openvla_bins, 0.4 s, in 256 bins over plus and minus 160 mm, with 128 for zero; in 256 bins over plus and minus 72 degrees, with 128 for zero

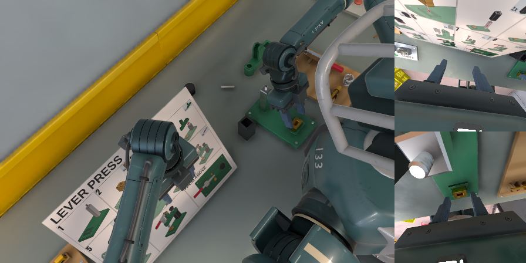R 271 -41 897, 38 65 66, 67 -69 29, 47. L -40 114 682, 13 48 87, 66 -69 29, 61. Base. Camera 852, -13 -48 -87

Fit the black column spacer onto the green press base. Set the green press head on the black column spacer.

108 77 99 138 137 142 108 156 99 153 128 129 130 142 128 128 128
